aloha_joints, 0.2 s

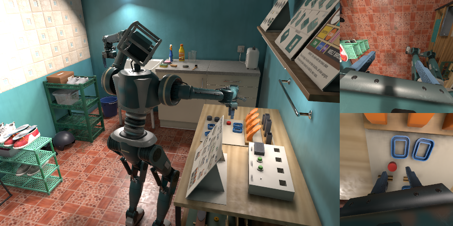R joints 73 56 -83 66 -96 79 67, 525 -448 88, 0 0 -100, -85 -53 0, 50. L joints 147 -11 110 101 35 79 106, 314 474 412, 0 0 -100, 0 -100 0, 110. Torso joints 391. Base. Camera -1070 -838 870, 79 45 -43, 49 -87 -3
[2.573, -0.184, 1.914, 1.764, 0.606, 1.373, 1.846, 1.00, 1.271, 0.983, -1.449, 1.145, -1.668, 1.386, 1.174, 0.46, 0.391, 0.000, 0.000, 0.000]

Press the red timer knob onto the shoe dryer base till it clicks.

[2.574, -0.185, 1.914, 1.765, 0.606, 1.373, 1.845, 1.00, 1.246, 0.920, -1.452, 1.072, -1.675, 1.353, 1.207, 0.46, 0.391, 0.000, 0.000, 0.000]
